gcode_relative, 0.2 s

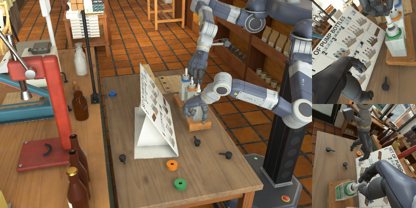R 468 55 231, 1 -1 -100, 64 77 0, 3, tips 15 36 124, 24 53 125, 6 55 125, -10 43 56, -22 42 51. L 536 218 144, 0 -1 -100, -64 77 0, 57, tips 15 -11 124, 24 -83 126, 7 -83 126, -10 -40 66, -21 -39 60. Base. Camera 907 1217 861, -17 -84 -52, -98 21 -2

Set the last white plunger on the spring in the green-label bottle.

T1 G91 G1 X-1.4 Y0.8 Z-1.4 A0.2 B-1.2 C0.0 S0.0
T2 G91 G1 X0.0 Y0.0 Z0.0 A0.0 B0.0 C0.0 S57.8
